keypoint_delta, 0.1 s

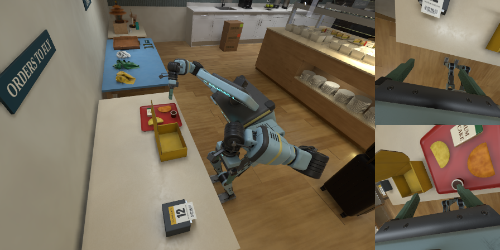R -87 702 1047, -10 87 -49, -11 48 87, 93. L 182 630 414, 0 100 0, -30 0 95, 110. Base. Camera 893, 3 68 73, 100 -5 0

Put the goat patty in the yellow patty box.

R491500510504532526485497538 B500500500
